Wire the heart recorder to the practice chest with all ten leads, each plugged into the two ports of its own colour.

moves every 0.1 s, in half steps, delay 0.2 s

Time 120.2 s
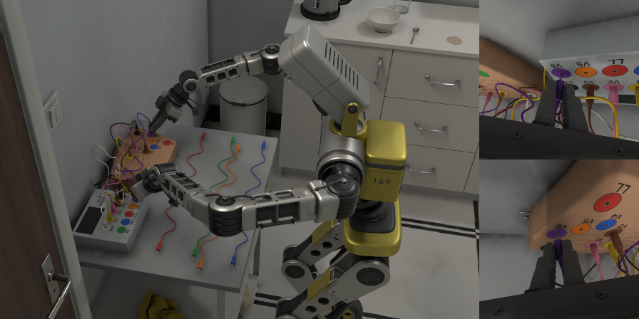C541 R426845677439576479533501406011e529789703 L424844598451576543434500425010e495786519

hold
R500518500501500496500 L502520498495498495500
R502528502 L502530498
R504534501501500494500 L504536497495500493500
R504540501503500492500 L505542495493500491500
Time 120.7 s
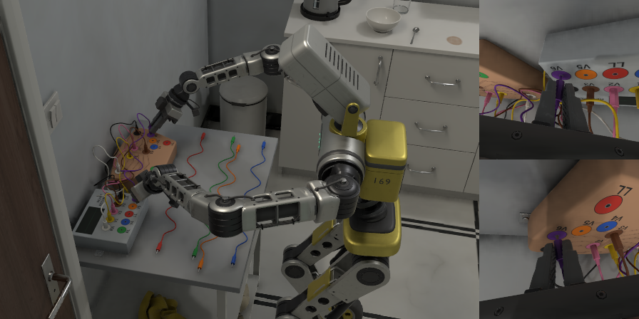C541 R426846677439576479533501406011e529790703 L424845598451576543434500424010e494787519

R506540501503500490500 L505542495
R506532501 L505532495
R504522501501500494500 L503522495495500495500
R502510500501500496500 L504512497497500496500
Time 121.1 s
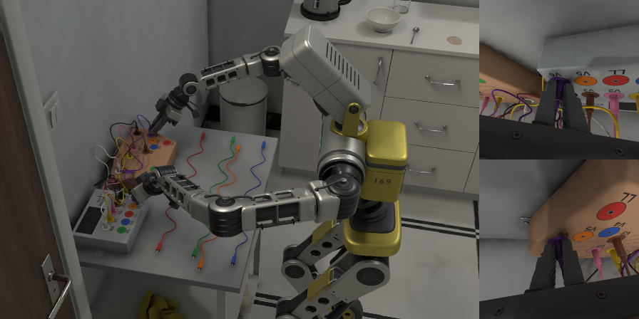C541 R426847677439576480533501405011e529791703 L424847598451576542435500424010e494788520

R500502500500500498500 L502504498498500498500
R500496500 L500496500500500498500
R500494500
L500496500500500500500
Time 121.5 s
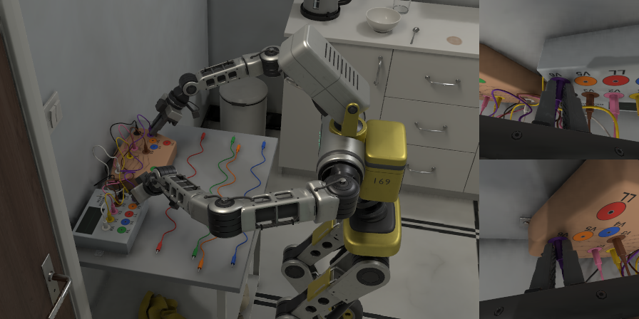C541 R426847677439577480532501405011e529791703 L424847598451576542435500424010e494788519

hold
hold
R500494500500500502510 L502496500500500502510
hold
hold
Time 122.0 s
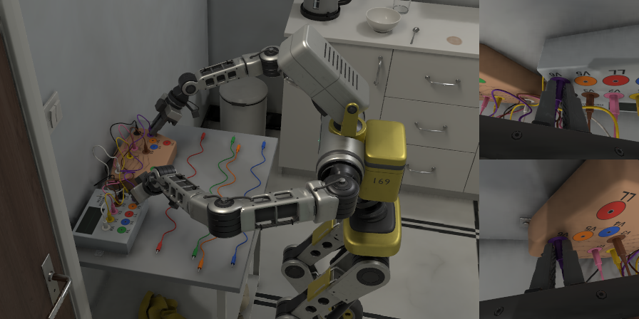C541 R426847677440577480533500405011e529791703 L424847598452577542435501424010e494788520

hold
R504498501502498498500 L502494498496502499500
R508482503507494493500 L505480493489506495500e501476504
R515464504512490488500 L513464490483510494500
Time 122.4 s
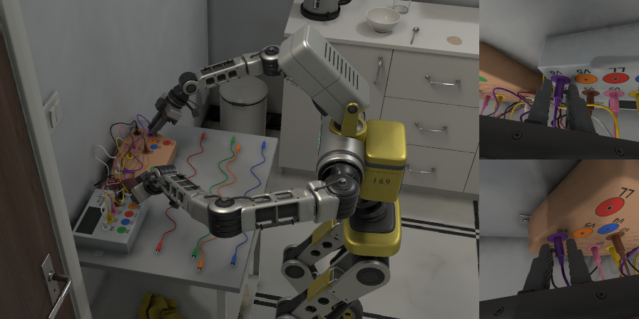C541 R426846677439577480533501405021e529791703 L424847598451576542435500424020e494787519

R525450505520488483500 L520452483477512491500
R537444503523486481500 L527444476472514490500
R545442504525484478500e501448496 L532442467468516488500
R555448504527482476500e506448497 L539446460466518489500
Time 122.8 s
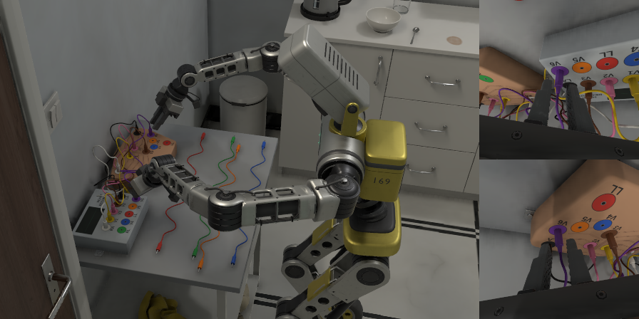C541 R430839677447583483539506408021e529786703 L427840595457583536430494429020e495781520

R561452501527482476500e508454499 L542452458466518489500
R567462501527482476500e512464502 L546462451466518489500
R570470498527482476500e512468502 L549470449466518487500
R574476498527484476500e514468502 L551476444468516486500
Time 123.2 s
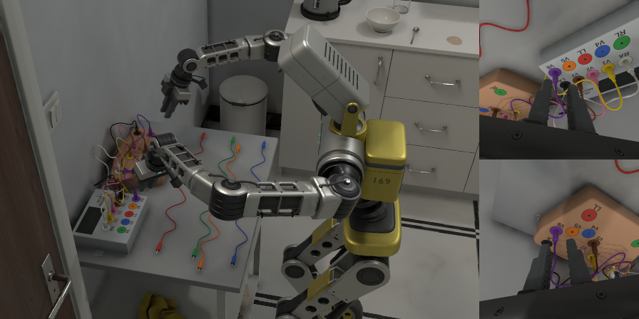C541 R441828678463593495552516416021e530775703 L435828587468593519421485441020e496771520

R576482495527484476500e514470502 L550482442468516488500
R576492495527482476500e512476502 L552492442466516489500
R576498495525482476500e510482503 L553496444466516489500
R578504495525484476500e508484501 L552504442466518489500
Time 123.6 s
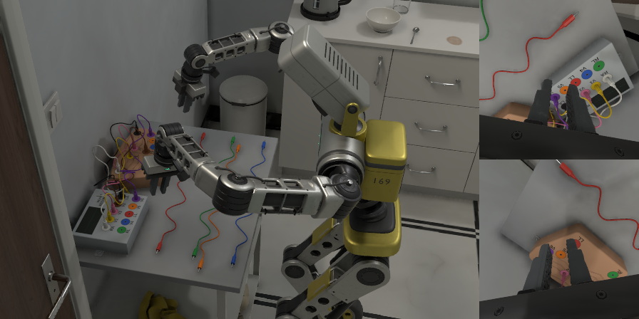C541 R457822678479597510565522428021e533768703 L446822575478597499412480457020e499765517

R578510495527484476500e506484497 L550510442466518489500
R576518493527482476500 L551518444466516487500
R574526494527482476500 L551524444466516487500
R570532494527484476500 L547532447468518488500e503496495
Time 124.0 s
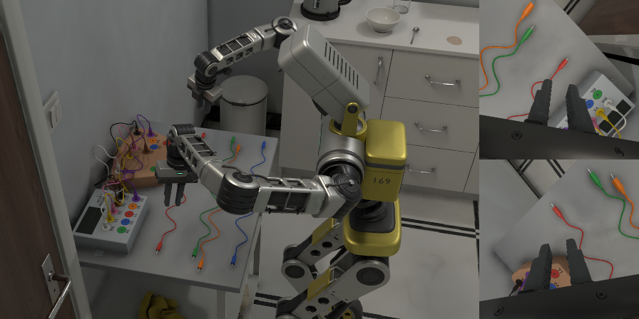C541 R474822677493596528578523442021e536764704 L457823563484596477406478474020e502761513

R566540493527484476500 L544540451468518488500
R560548494525482476500 L540546456466516489500
R552554495525482476500 L537554460466516489500
R544560496527484476500 L531560465466516489500
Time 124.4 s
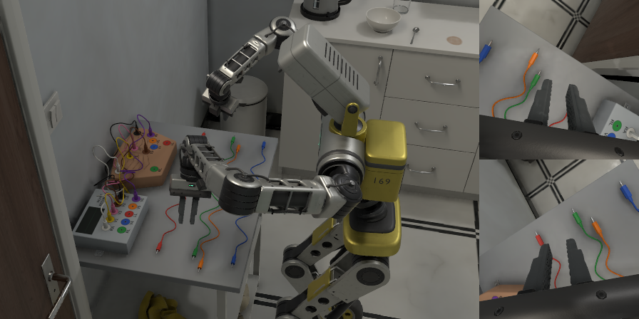C541 R489829675504588547588519457021e533764702 L467829551488589456402483492020e503761512

R536566497527484476500e454526458 L524568472468518488500
R526566498523484479500 L518568481470516488500
R516562498520486481500 L510560488472514490500
R508550499516488486500 L505548495479512493500
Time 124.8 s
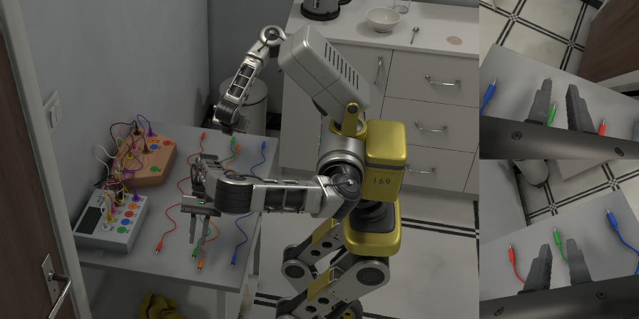C541 R499842675512576564595509472021e525769695 L474842544488576437401491508020e499767517

R504536499513492490500 L502536498485508494500
R500520500507496495500 L500522500492504497500
R500508500504498497500
R500502500
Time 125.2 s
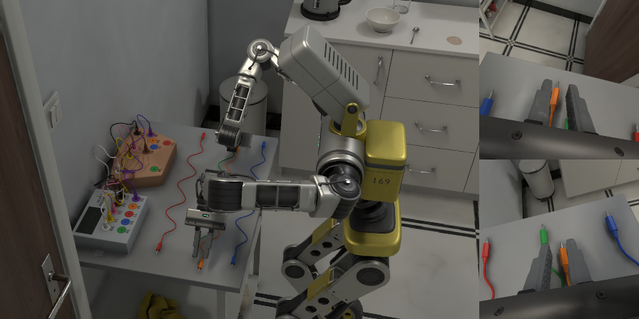C541 R501853674513565575598501481021e518776688 L476853542487565426401499517020e494774526

L500500500500500500500
hold
R500508500 L500510500e499500506
R500526500498502500500 L500524500
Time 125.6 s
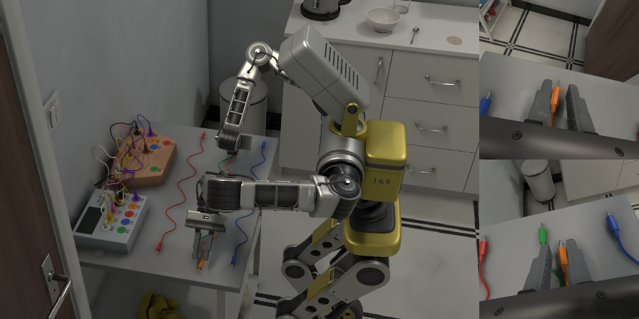C541 R501854674513564576598501482021e517777686 L476854542486564425402500518020e494775527

R498534500498504498500 L500532500
R500530500 L500530500
R500520498 L500518500
hold
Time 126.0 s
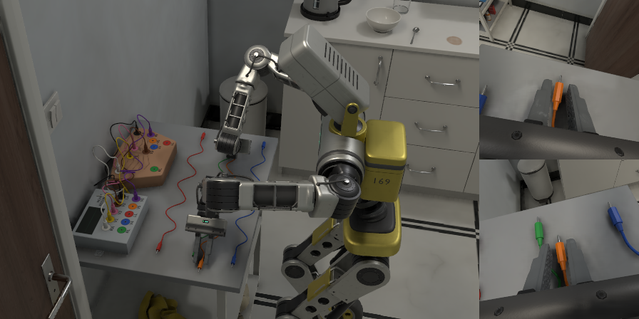C541 R501859674515564575598500480021e517780686 L476859542486564425402500518020e493777529

hold
R500506500498500500479 L500506500500500498480
hold
hold
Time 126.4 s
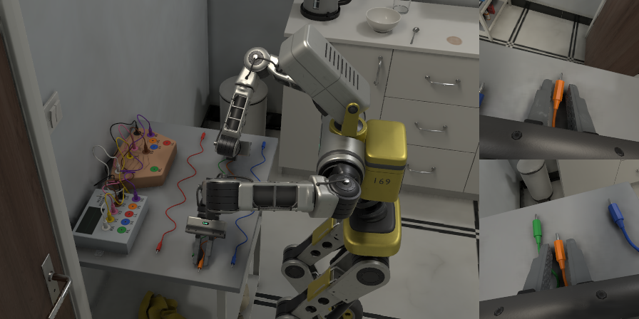C541 R501860674515564575598500480021e516782685 L476860542486564424402500518020e493779529

hold
R500504500 L502502498504500499500
R498492500493504505500 L502492498508498501500
R498474500487508510500 L500474500513494504500
R496452499484510514500e527456533 L497452505521488507500
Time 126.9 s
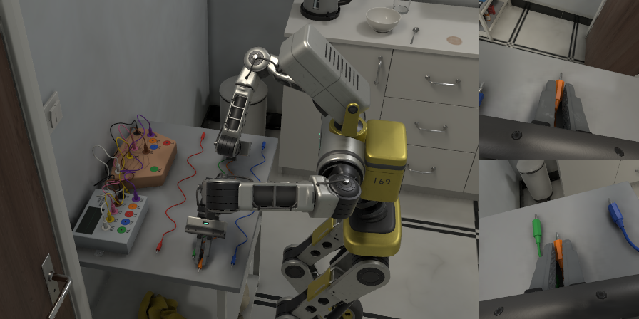C541 R501860674515564575598500480011e516782685 L476860542486564425402500518011e493779529

R492438497480514519500 L493438507527486508500
R484430498477516521500 L487432510530484510500
R476430499475516522500 L482432517532482512500
R465434499473518522500 L475434524532482512500e527464460
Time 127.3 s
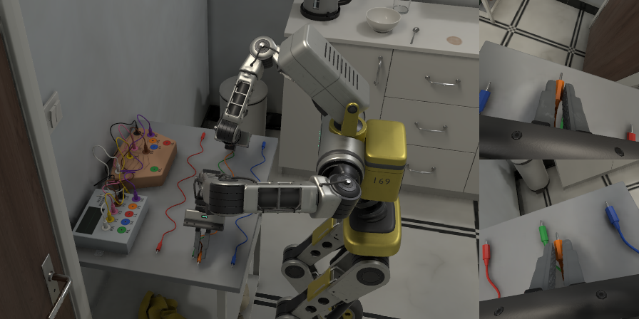C541 R500852674513574566596507472011e522774692 L475851543488574434401493510011e496772520

R457436496473518522500 L469438527532482512500e522470471
R451442497475518524500 L464442531532482512500e517480477
R445448498475516524500 L459448536532482512500e512488484
R439456497475516522500 L453456541534484511500e507492493
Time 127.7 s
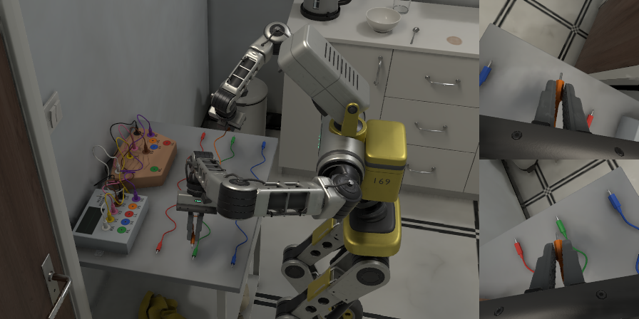C541 R493837673507587548589516458011e531767701 L470837548489587452401484494011e502764511

R433462497475518522500 L452462543534484511500
R429470496475518524500 L448468546532482512500
R429476496473516524500 L446476548532482512500
R425482497473516524500e498504500 L445484550534484511500
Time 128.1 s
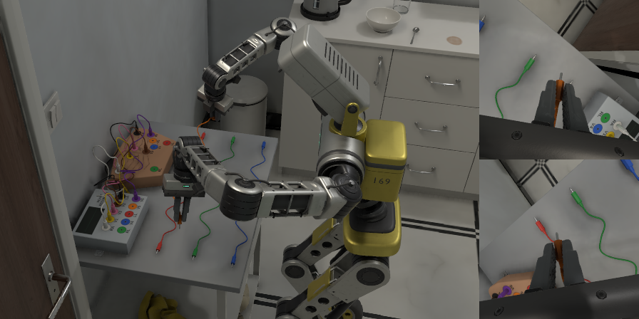C541 R480827673497595530580521443011e535765704 L460827556486595473405479477011e503762509

R423488495475518524500 L444490548534484511500
R423496495475518524500 L443496551532482512500
R424502495475516524500 L443502551532482512500
R425510497473516524500 L443508551534482513500e490518512
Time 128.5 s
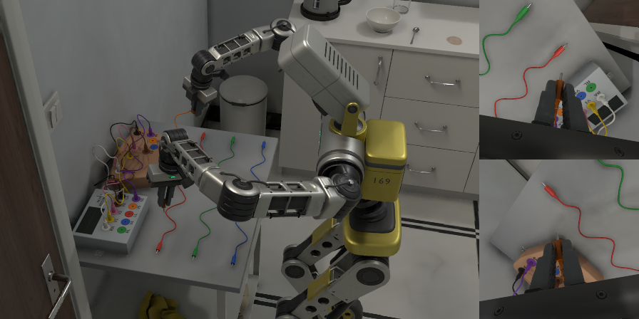C541 R464822672483598513567521429011e534767703 L448823567480598495411480460011e502765511

R424516495473518524500 L444516548534484513500
R426524494475518524500 L446526548532484514500
R430532494475516524500e487530496 L448534546532482512500
R437542495473516526500e492534501 L453542541534482511500
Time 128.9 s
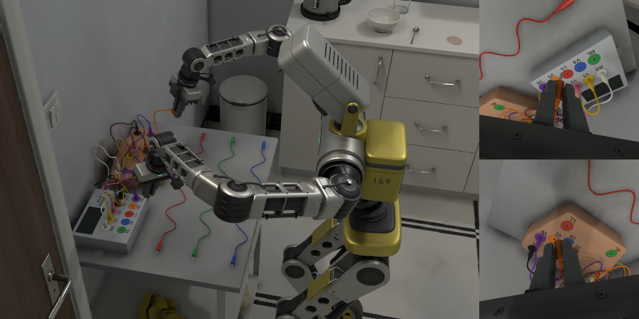C541 R447824671467594497554516417011e531772703 L436824577471594515419484444011e499769514

R445550496475518524500 L461550536534484511500
R459554496477516521500 L471552526530486512500
R473550494480512519500 L480550517524486511500
R485540496486510514500 L487540510517490508500
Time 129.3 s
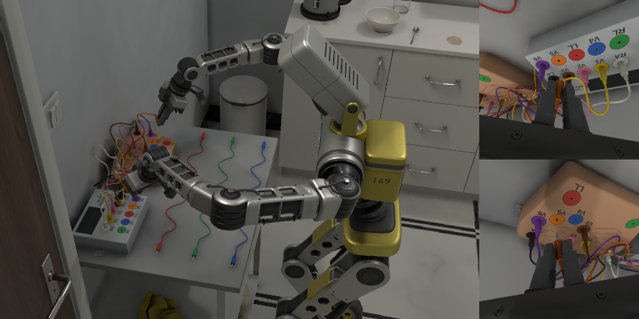C541 R433833670450585485541508409011e529780702 L426833587460585533428493431011e496778516

R492528497489506510500 L493528505513494504500
L498514502
L500504502502498502500
R502500500
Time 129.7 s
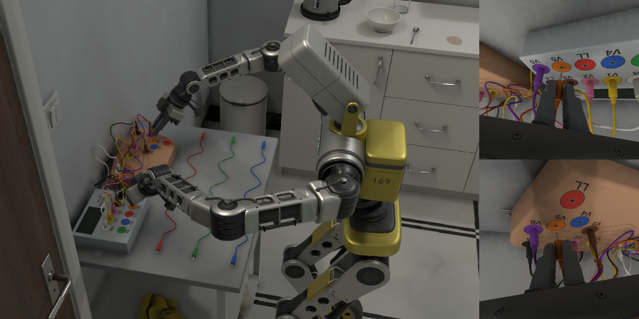C541 R429841669440577480533501406011e529787703 L422842589452578541434500425011e496785514

hold
hold
hold
R500506500500502500500 L502502498
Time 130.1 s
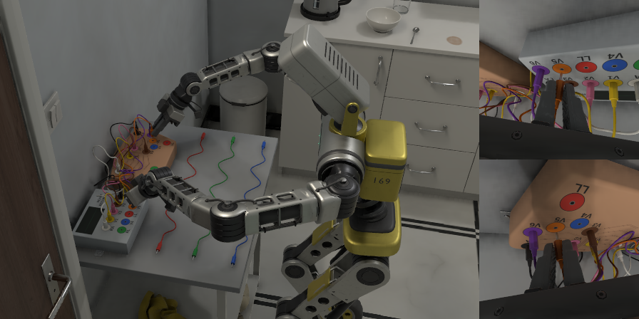C541 R429842669439577479533501406011e530787704 L422842589451577542435500424011e496785514

R498512500 L504506497
R498514500 L502510500
R500512502 L500512500
R500512500 L500512500
R500514502 L502514500
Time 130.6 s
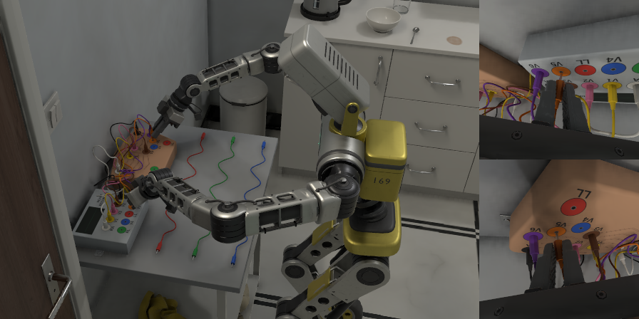C541 R429844669439577480533500405011e529788703 L423844589451577542435500424011e496786514

L502512498500500498500
hold
hold
R502516502501500496500 L502520498497500496500
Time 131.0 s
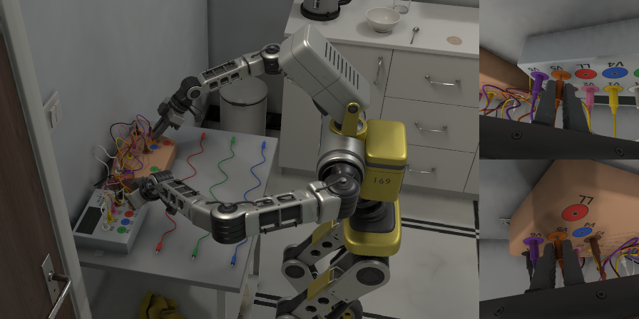C541 R429846669439576479533500405011e529789703 L423845589451576542435500424011e496787514

R502526502 L504532497495500495500e496500513
R504534501503500493500 L505536495493500493500e495506511
R505540503503500492500 L505542495493500491500e495514511
R507536503503500490500 L507542495e495514509
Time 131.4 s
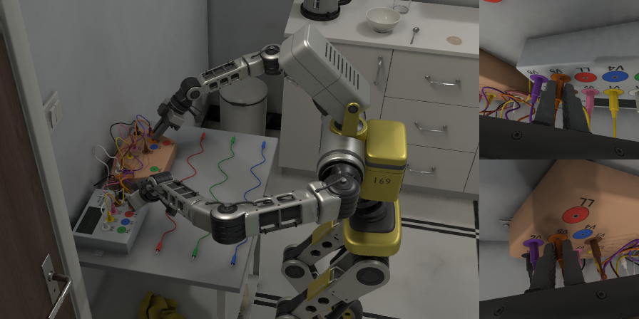C541 R429846669439576479533500405011e529790703 L423846589451576543434500424011e496787514

R507534503503500492500 L507532495e499506504
R504524501503500493500 L505522495495500495500
R502512502501500494500 L504512497497500496500
R500504500499500496500 L502504498
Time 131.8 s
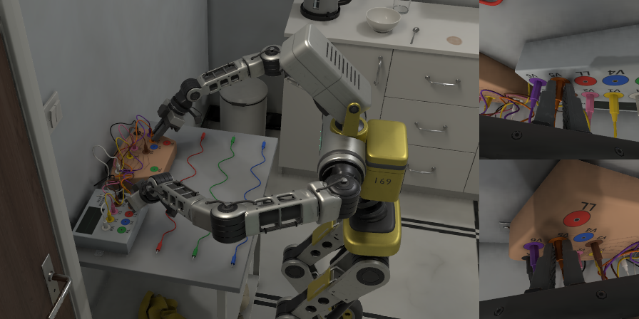C541 R429847669439576479533501405011e529790703 L423847589451577542435500424011e496787515

R500498500500500500500 L502496500500500498500
hold
R500496500
hold
